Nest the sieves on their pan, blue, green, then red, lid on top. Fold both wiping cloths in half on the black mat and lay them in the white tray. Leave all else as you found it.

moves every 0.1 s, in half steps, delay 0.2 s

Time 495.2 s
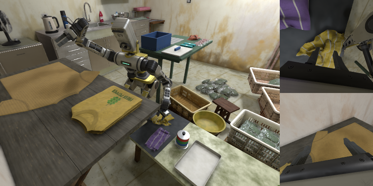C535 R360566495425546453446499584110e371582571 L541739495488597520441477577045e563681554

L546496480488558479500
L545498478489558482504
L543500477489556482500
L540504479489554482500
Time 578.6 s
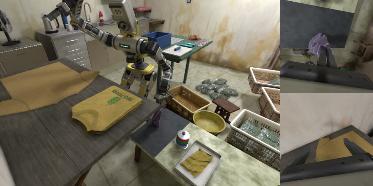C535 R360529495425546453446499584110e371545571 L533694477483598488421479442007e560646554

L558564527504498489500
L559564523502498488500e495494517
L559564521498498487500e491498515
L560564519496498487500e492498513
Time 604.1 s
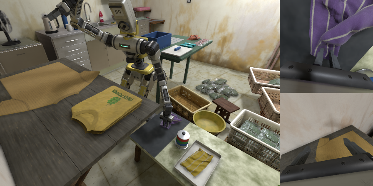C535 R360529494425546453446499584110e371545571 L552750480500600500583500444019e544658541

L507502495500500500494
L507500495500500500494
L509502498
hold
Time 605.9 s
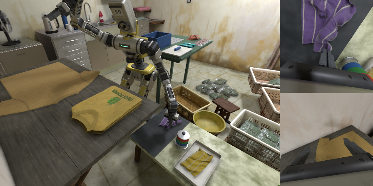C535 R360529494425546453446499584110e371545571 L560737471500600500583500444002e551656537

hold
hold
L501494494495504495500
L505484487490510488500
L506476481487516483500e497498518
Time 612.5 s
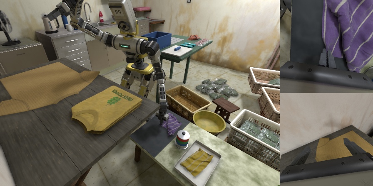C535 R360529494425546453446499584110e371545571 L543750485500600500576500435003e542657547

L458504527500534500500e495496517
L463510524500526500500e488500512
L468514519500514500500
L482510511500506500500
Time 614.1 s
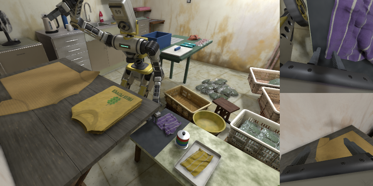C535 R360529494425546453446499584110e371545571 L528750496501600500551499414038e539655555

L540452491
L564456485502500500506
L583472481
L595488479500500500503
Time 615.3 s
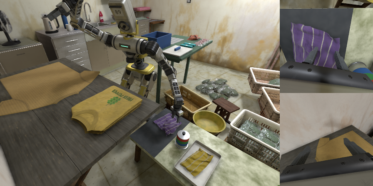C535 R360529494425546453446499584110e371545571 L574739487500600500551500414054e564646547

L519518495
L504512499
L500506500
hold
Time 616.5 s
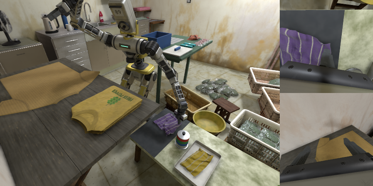C535 R360529495425546453446499584110e371545571 L583746482500600500551500414000e564648537

L497520508
L491512515
L488504518
L488500522
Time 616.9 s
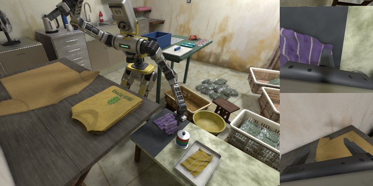C535 R360529494425546453446499584110e371545571 L581751483500600500551500414000e562649534

L485500524
L488500522
L488502522
L488502522
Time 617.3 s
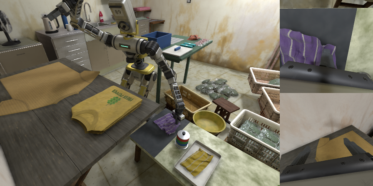C535 R360529494425546453446499584110e371545571 L579751487500600500551500414000e562649539

L486502522
L486502522e488502522
L488502518
L494502513
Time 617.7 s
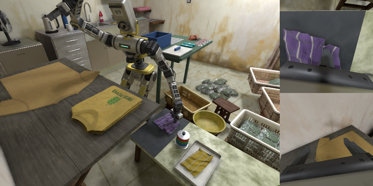C535 R360529494425546453446499584110e371545571 L576751492500600500551500414000e561649544

hold
hold
hold
L494502509
L491500517
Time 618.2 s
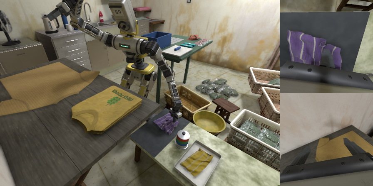C535 R360529494425546453446499584110e371545571 L575751494500600500551500414000e559649546

L488500518
L488502518
L490500519
L491500517
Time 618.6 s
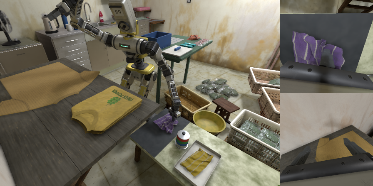C535 R360529495425546453446499584110e371545571 L573751497500600500551500414000e559649549

L494500509
hold
hold
hold
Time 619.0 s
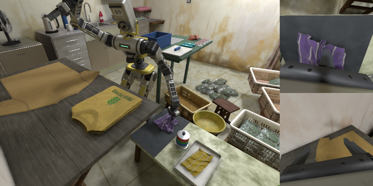C535 R360529495425546453446499584110e371545571 L571751500500600500551500414000e558648552

L501482496
L504464491500498500522
L515462474500492500500
L526472458500486500521
L529484454498486500500
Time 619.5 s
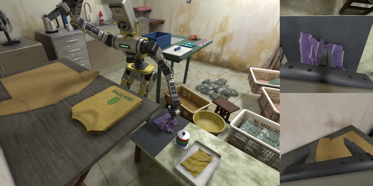C535 R360529494425546453446499584110e371545571 L571747499500600500551500414015e559647553

L523492464500488500504
L515496476500490500500
L508500487
hold
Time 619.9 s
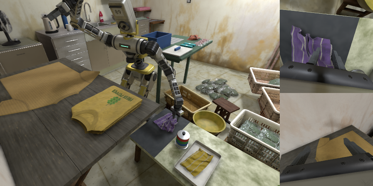C535 R360529494425546453446499584110e371545571 L577743490500600500559500420040e562647548

L500500498
hold
hold
L503512505500494500497
L506526509500488500500
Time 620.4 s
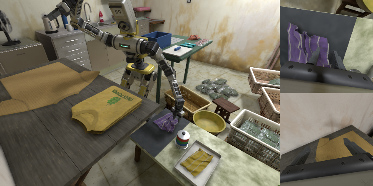C535 R360529494425546453446499584110e371545571 L578743489500600500561500421040e562647546

L506530509500486500500
L507528507500488500500
L504526503
L502520500500498500500
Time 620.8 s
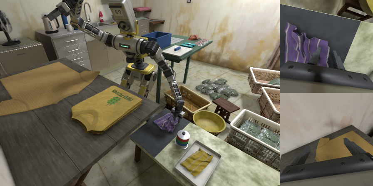C535 R360529494425546453446499584110e371545571 L579747490500600500567500425037e560649545

L500510500500500500497
L500504502500500500490
L497504504
L495502505500500500492
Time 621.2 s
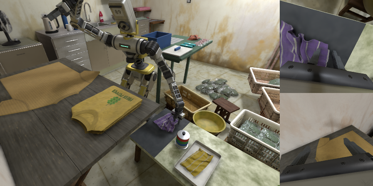C535 R360529495425546453446499584110e371545571 L579751491500600500569500427034e559650542

L492502509
L495504507500500500492
L492504509500500500500
L493504507500500500494
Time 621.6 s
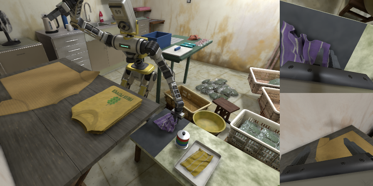C535 R360529494425546453446499584110e371545571 L579751491500600500569500427019e559650543

L492502511500500500494
L495502507
hold
hold
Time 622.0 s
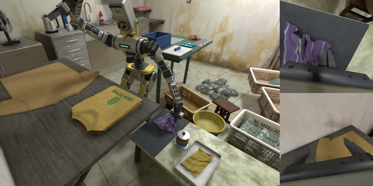C535 R360529495425546453446499584110e371545571 L577751493500600500569500427003e558650545

hold
L502492498498506498500
L509478494495514495500e503492517
L521464484491520494500
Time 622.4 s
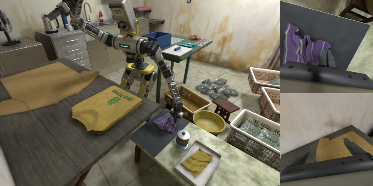C535 R360529494425546453446499584110e371545571 L577751493501600499568499427003e558650545

L531458477491520494500
L539464466493516495500
L544478461494510497500
L546490460
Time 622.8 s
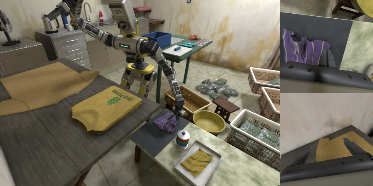C535 R360529495425546453446499584110e371545571 L582744489505600493558492419003e561647549

L543500463
L532512471
L520524479
L513530486
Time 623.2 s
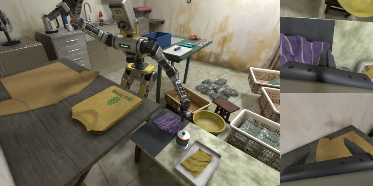C535 R360529494425546453446499584110e371545571 L592742481505599491555490417003e566645541

L508530489
L503518494500500498500
hold
hold
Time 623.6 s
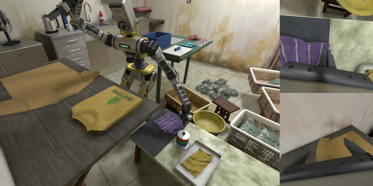C535 R360529494425546453446499584110e371545571 L594748478505600491555490417003e565647532

L494484513
L483466525502500502500
L474456540504500503500
L466454551506500503500e502482576
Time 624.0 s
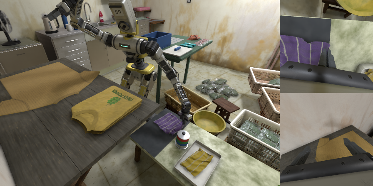C535 R360529494425546453446499584110e371545571 L593746480505600492555490417003e565647534

L458462563506500503500
L453476569505500505500
L452496571505500505500
L453512569505500505500
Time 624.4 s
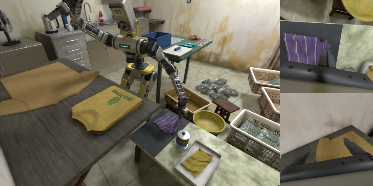C535 R360529494425546453446499584110e371545571 L585737492504600495556494417003e566643550

L458524561506500503500
L464532550504500503500
L474536540
L480538531
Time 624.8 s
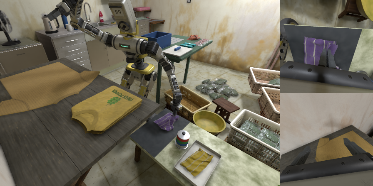C535 R360529495425546453446499584110e371545571 L576740506501600499556499417003e562641561

L486538522502500500500
L487534518
L492520509500500500500
hold
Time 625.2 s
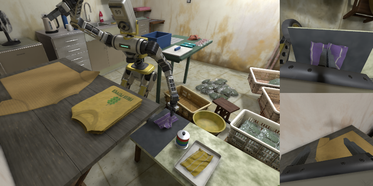C535 R360529494425546453446499584110e371545571 L572748512500600500556500417003e558643562

L500500500
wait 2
L497496506e491500506
L492492511
L487496514
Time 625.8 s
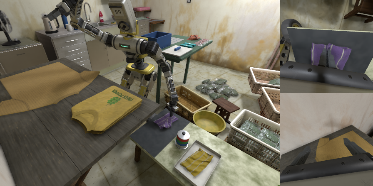C535 R360529494425546453446499584110e371545571 L571750513500600500556500417003e557644562

L489504514
L492506509
L497504504
hold
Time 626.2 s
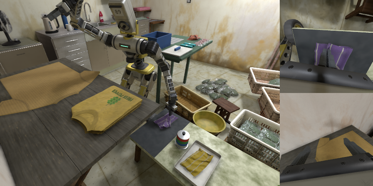C535 R360529494425546453446499584110e371545571 L569750515500600500556500417003e555643564

hold
L500500500500500500513
hold
hold
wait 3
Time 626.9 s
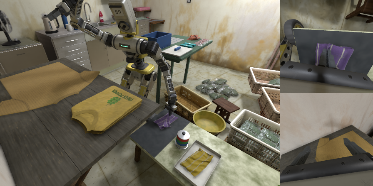C535 R360529494425546453446499584110e371545571 L568750516500600500556500417003e554643564

L500500500500500500517
L492500513
L480500531500500500504
L475490538
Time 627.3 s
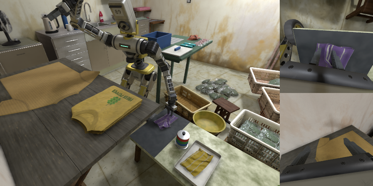C535 R360529494425546453446499584110e371545571 L568750516500600500556500417033e554643564

L476472532500500500505
L484454507500492500500
L493444474500482500504
L497456438500468500500
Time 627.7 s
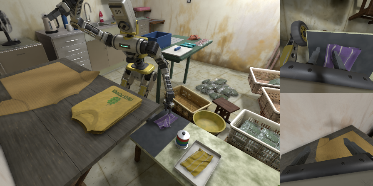C535 R360529494425546453446499584110e371545571 L563746523500600500556500417042e552640571

L498480412500456500504
L497496396500448500500e477560435
L497500394500444500504e473560424
L497502394500444500500e475554416
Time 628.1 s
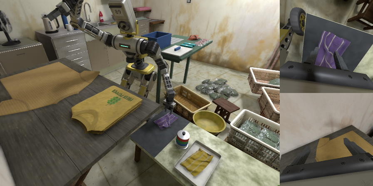C535 R360529494425546453446499584110e371545571 L562738508500600500576500436050e550643569

L497504396500446500500
L495512416500456500500
L498520443500468500500
L500520469500482500500
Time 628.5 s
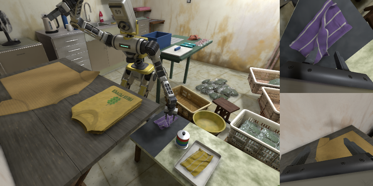C535 R360529494425546453446499584110e371545571 L562739485500600500596500472054e544654552

L500514490500492500500
L500508498
hold
hold
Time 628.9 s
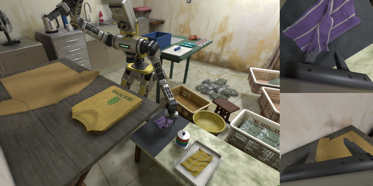C535 R360529494425546453446499584110e371545571 L561743480500600500599500484054e542658542

L498510502498494500490
L498520502500488500483
L498524500500488500500
L498522500500492500500
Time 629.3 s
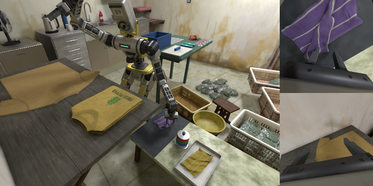C535 R360529495425546453446499584110e371545571 L561745480500600500599500487036e542658542

L498522500500496500500
L500520500500498500500
hold
L500504500500500500491
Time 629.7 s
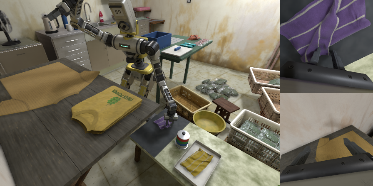C535 R360529494425546453446499584110e371545571 L561750480500600500600500492037e540659539

L504502501
L508504499500500500492
L510504500
L508504499500500500492
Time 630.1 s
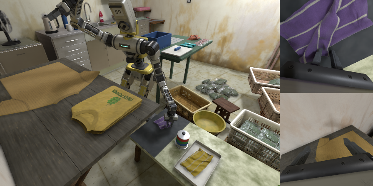C535 R360529494425546453446499584110e371545571 L561751480500600500600500492020e540659538

L508504499
L510504500500500500494
L510504500500500498494
L512504500500500498500
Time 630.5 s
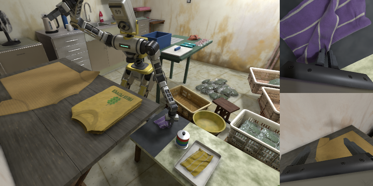C535 R360529495425546453446499584110e371545571 L563751480499600500600501492012e541659537

hold
hold
hold
hold
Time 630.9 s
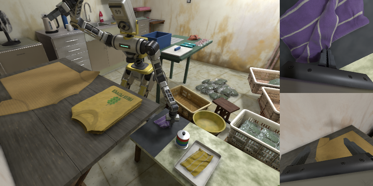C535 R360529495425546453446499584110e371545571 L564751479499600500600501492003e542659537

hold
L497484504500504498500
L491464504500512498500
L477454506500520500495
L466452508500528500500
L459460511500534500500
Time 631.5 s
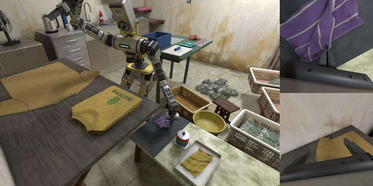C535 R360529494425546453446499584110e371545571 L563748480500600500599500488003e542658540

L457470510500538500500
L455480510500538502500
L455484510500538502500e498494520
L455492510500538500500
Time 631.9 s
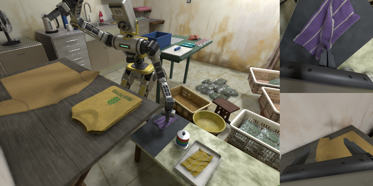C535 R360529494425546453446499584110e371545571 L554738482500600500592500461002e543656548

L456498508500538500500
L457506510500538500500
L457512510500538500500
L455520510500536500500
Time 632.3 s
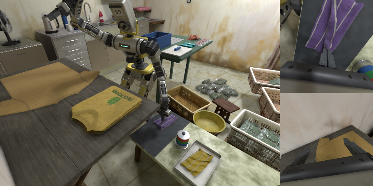C535 R360529494425546453446499584110e371545571 L544737484500600500578500437002e543655551

L455526510500532500500
L462534507500522500500
L468540506500514500500
L472540507
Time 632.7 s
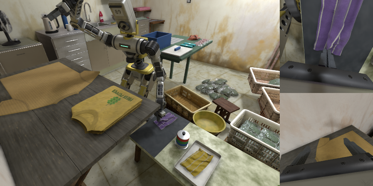C535 R360529494425546453446499584110e371545571 L535742487500600500559500419002e543655552

L477536506
L487522502
hold
L500500500
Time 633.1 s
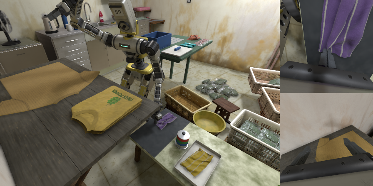C535 R360529494425546453446499584110e371545571 L529750488500600500556500417002e540657549

hold
L500500500500500500514
hold
hold
hold
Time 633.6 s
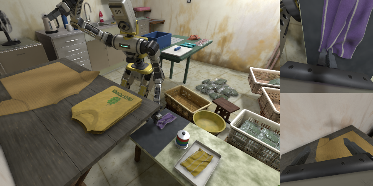C535 R360529494425546453446499584110e371545571 L529750488500600500556500417007e539657549

L499502504500500500516
L488502518
L477500534500500500504
L475486536
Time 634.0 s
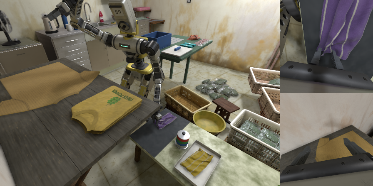C535 R360529494425546453446499584110e371545571 L529750488500600500556500417032e539657549

L482468531
L502450521
L530444514500498500494
L565460510500494500500
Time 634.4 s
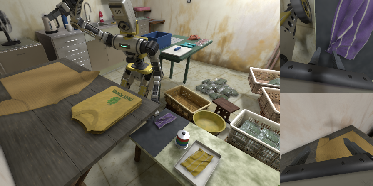C535 R360529494425546453446499584110e371545571 L525745496500600500556500417036e538655556

L592484511500492500493
L601496513500490500500
L603498515500490500492
L603498513500492500500
